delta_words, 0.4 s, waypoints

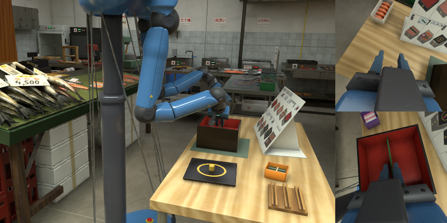R 267 407 1362, 21 75 63, 95 0 -32, 16. L 379 358 1730, 72 69 -4, -6 0 -100, 42. Base. Camera 1345, 1 25 97, 100 -2 0

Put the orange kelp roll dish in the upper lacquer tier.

R right 21 up 40 near 35 cw 11 open 26 L right 0 B500500500
